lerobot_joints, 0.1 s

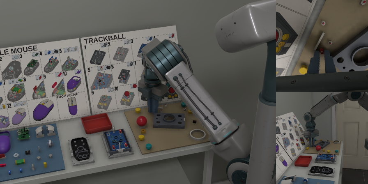R joints -18 49 -42 87 37 58 43, 630 -84 842, 0 0 -100, -97 -22 0, 11. Torso joints 451. Camera -543 784 1857, 70 -47 -54, -57 -82 -2
{"j1.pos": -17.9, "j2.pos": 49.3, "j3.pos": -41.6, "j4.pos": 87.4, "j5.pos": 36.6, "j6.pos": 57.6, "j7.pos": 43.3, "grip.pos": 10, "t1.pos": 451.2}

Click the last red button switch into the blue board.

{"j1.pos": -17.9, "j2.pos": 49.3, "j3.pos": -41.6, "j4.pos": 87.4, "j5.pos": 36.6, "j6.pos": 57.6, "j7.pos": 43.3, "grip.pos": 0, "t1.pos": 451.2}
